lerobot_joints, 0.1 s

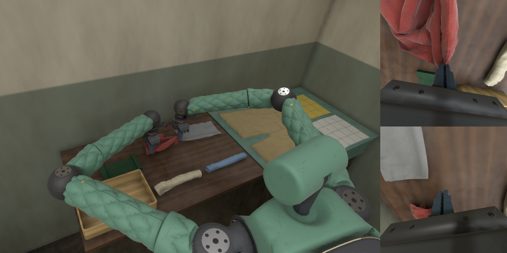R joints 103 15 -113 82 -75 72 -35, 856 68 83, 1 0 -100, -99 -15 -1, 3. L joints 90 48 -93 102 89 -87 -28, 794 247 84, -1 0 -100, -99 -15 0, 3. Torso joints 585. Camera -224 486 1073, 72 -32 -62, -35 -93 7
{"right_j1.pos": 102.6, "right_j2.pos": 14.7, "right_j3.pos": -112.5, "right_j4.pos": 82.3, "right_j5.pos": -75.4, "right_j6.pos": 72.4, "right_j7.pos": -35.5, "right_grip.pos": 3, "left_j1.pos": 89.8, "left_j2.pos": 48.3, "left_j3.pos": -93.3, "left_j4.pos": 101.8, "left_j5.pos": 88.7, "left_j6.pos": -86.8, "left_j7.pos": -28.0, "left_grip.pos": 3, "t1.pos": 584.5}

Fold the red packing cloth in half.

{"right_j1.pos": 105.5, "right_j2.pos": 15.1, "right_j3.pos": -112.4, "right_j4.pos": 83.0, "right_j5.pos": -73.1, "right_j6.pos": 73.6, "right_j7.pos": -35.9, "right_grip.pos": 1, "left_j1.pos": 91.7, "left_j2.pos": 47.6, "left_j3.pos": -91.7, "left_j4.pos": 100.0, "left_j5.pos": 90.6, "left_j6.pos": -89.5, "left_j7.pos": -29.3, "left_grip.pos": 5, "t1.pos": 587.7}
